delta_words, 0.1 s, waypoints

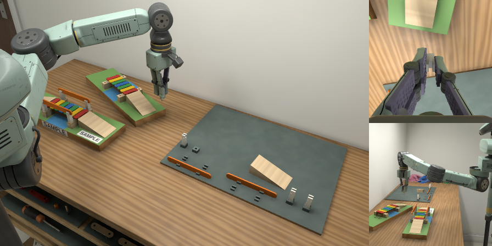R -62 561 938, 0 100 0, 67 0 74, 11. Base. Camera 693, 1 60 80, 100 -2 0

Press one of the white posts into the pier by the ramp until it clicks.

R left 59 up 2 away 84 cw 7 close 11 B500500500
